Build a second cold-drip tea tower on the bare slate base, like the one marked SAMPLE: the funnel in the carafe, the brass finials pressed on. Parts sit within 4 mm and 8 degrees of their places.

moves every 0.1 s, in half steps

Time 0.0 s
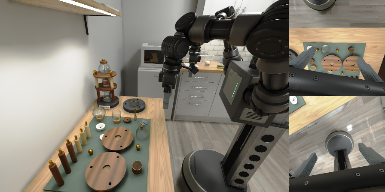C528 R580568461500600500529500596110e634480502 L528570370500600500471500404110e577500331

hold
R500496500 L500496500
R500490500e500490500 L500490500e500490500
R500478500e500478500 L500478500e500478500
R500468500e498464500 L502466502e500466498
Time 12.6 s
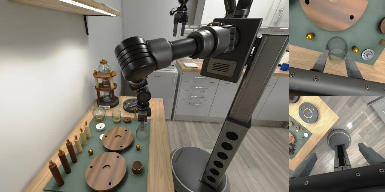C528 R560512499500600500561500579110e625424518 L501629394500600500501500600045e495522346

L498420504
L495398512
L485396537
L471408564
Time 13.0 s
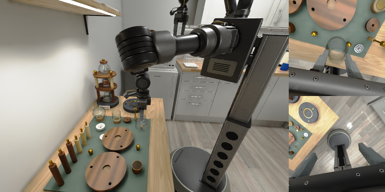C528 R561512498500600500561500579110e625424518 L500610398500600500501500600045e496515343

L461430589e456462580
L456446602e455464596
L455460610e458468606
L459470614
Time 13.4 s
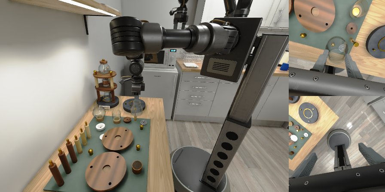C528 R560512499500600500561500579110e625423518 L491600417500600500501500600045e488508360

L461480615
L463486619
L469496621
L475506620
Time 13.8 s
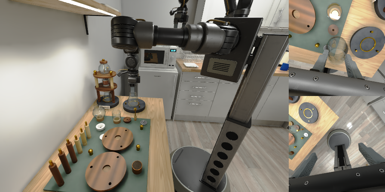C528 R560512499500600500561500579110e625423518 L484598440500600500501500600045e483507382

L481520620e498506621
L489534615
L497548611
L504558606
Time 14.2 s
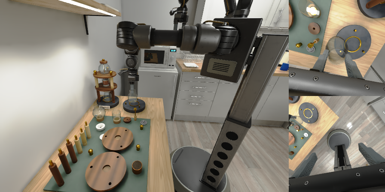C528 R561512499500600500561500579110e625424518 L482606462500600500501500600045e483510405

L506566600
L507568592
L506556574
L504540552
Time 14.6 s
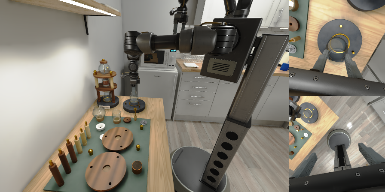C528 R560512499500600500561500579110e625424518 L484617479500600500501500600045e488519424

L502520526
hold
hold
L500500498
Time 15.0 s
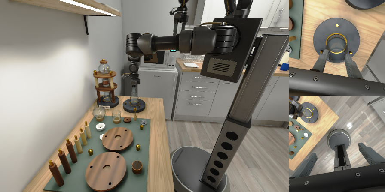C528 R560512499500600500561500579110e625424518 L484619481500600500501500600045e490521427

hold
L500504500
L500512498
L500518496
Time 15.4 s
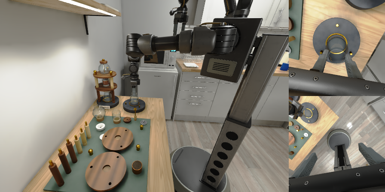C528 R561512499500600500561500579110e625424518 L484620481500600500501500600045e490522427

L500518496
L500514498
L500512500
L502510502
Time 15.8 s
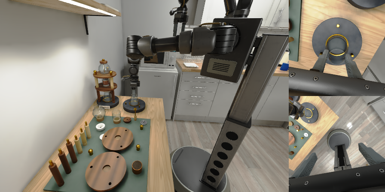C528 R560512499500600500561500579110e625424518 L484624480500600500501500600045e490524428

hold
hold
hold
L500500500500500500513
hold
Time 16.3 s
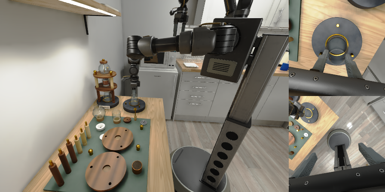C528 R561512499500600500561500579110e625424518 L484624480500600500501500600049e490524428

hold
L500496500
L500478498
L498454496
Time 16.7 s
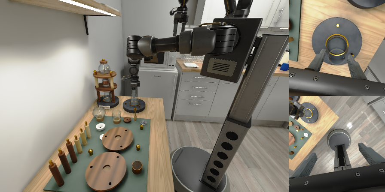C528 R560512499500600500561500579110e625424518 L484623480500600500501500600058e490524428

L485434483500504500500
L471424466500508500517
L451430442500514498500
L438446427500516498500e477452432
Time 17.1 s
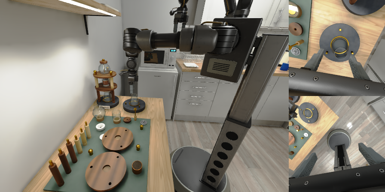C528 R561512499500600500561500579110e625424518 L479610475500600500506500600074e486515420

L427470416500518500500e480464427
L425490412500518500500
L427508410500520500500
L429518409500520500500
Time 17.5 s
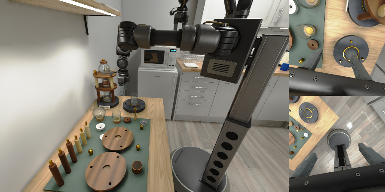C528 R560512499500600500561500579110e625424518 L465606458500600500518500598075e483510406

L432528407500520500500
L436534405498518500500
L442536402498518500500
L446536400500518500500
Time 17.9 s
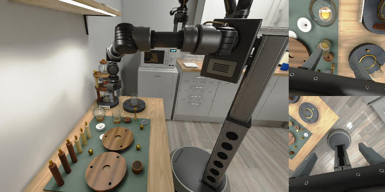C528 R560512499500600500561500579110e625424518 L453612440501600500531500595075e482513396

L448532402500520502500
L448534400500520502500
L450542404500520500500
L451554412500518500500
